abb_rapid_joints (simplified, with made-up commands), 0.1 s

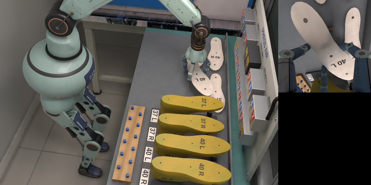R joints -2 41 86 0 46 45, 555 23 112, 0 0 -100, 74 -68 0, 86, tips 0 -50 147, 46 26 146, -44 24 146. Torso joints 287. Base. Camera 484 -1076 1137, -11 67 -74, 99 17 0
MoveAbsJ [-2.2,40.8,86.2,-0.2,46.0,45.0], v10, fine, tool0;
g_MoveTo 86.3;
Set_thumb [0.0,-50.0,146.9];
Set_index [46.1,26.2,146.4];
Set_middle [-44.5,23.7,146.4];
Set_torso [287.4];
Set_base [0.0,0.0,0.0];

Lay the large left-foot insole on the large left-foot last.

MoveAbsJ [-1.7,38.2,86.8,-0.3,48.6,35.6], v150, fine, tool0;
g_MoveTo 71.8;
Set_thumb [0.0,-48.0,146.8];
Set_index [39.2,22.6,146.3];
Set_middle [-39.8,23.4,146.2];
Set_base [0.0,0.1,0.0];
